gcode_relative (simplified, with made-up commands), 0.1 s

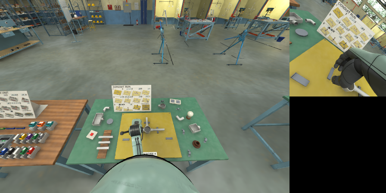R 512 78 80, 0 -1 -100, 100 2 0, 28, tips 19 32 149, 31 79 150, 8 80 150, -13 48 80. Base. Head 0 45. Camera 111 0 891, 71 0 -71, 0 -100 0

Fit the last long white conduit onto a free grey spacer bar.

G91 G1 X-3.3 Y25.1 Z0.1 A0.0 B0.0 C0.0 S28.1
